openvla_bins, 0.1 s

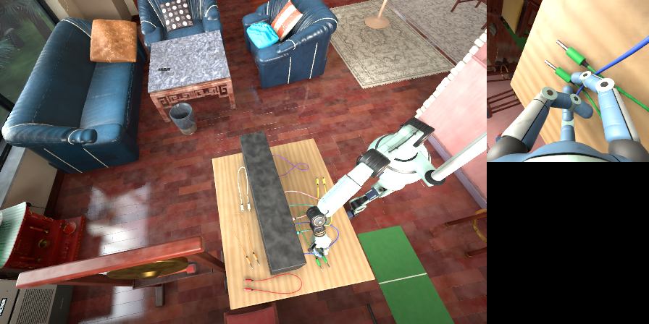R 411 477 1113, 28 88 38, -21 -33 92, 23, tips 0 28 102, 14 7 147, -13 8 147. Base. Camera 1254, -9 -51 -86

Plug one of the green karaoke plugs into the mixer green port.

127 129 128 128 128 128 41 128 128 128 128 128 128 128 128 128 128 128 128
